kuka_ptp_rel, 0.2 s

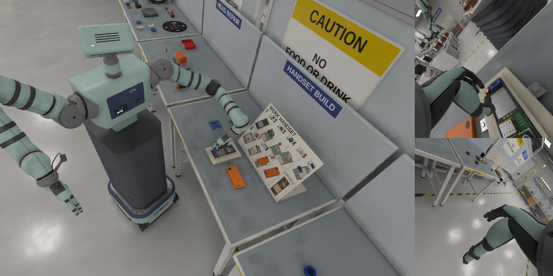R joints 20 147 -51 142 31 -5 98, 309 -413 208, 0 0 -100, 100 0 0, 81, tips 13 -10 103, 18 89 104, 3 90 105. L joints 45 57 -39 79 137 -104 -56, 465 281 55, 0 0 -100, 33 95 0, 12, tips 14 -22 90, 14 -56 91, 5 -36 62. Torso joints 270. Base. Camera 884 -397 1041, -40 52 -75, 74 67 8

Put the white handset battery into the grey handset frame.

R: PTP_REL {A1 -0.17, A2 -0.10, A3 0.11, A4 -0.15, A5 0.01, A6 0.05, A7 -0.02}
L: PTP_REL {A1 -6.91, A2 7.18, A3 4.68, A4 6.74, A5 -2.08, A6 9.10, A7 4.83}
L: GRIP(12.0)
